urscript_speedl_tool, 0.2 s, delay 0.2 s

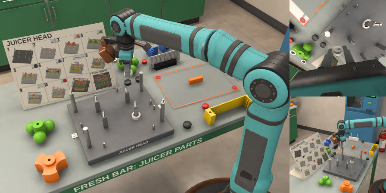R -78 730 937, 0 100 0, -6 0 -100, 34. Base. Camera 884, -1 68 73, 100 1 0

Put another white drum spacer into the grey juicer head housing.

speedl(in_tool([-0.003, 0.053, 0.015, 0.00, 0.00, 0.00]), a=5)
rq_move(208)
set_base([0.000, 0.000, 0.00])
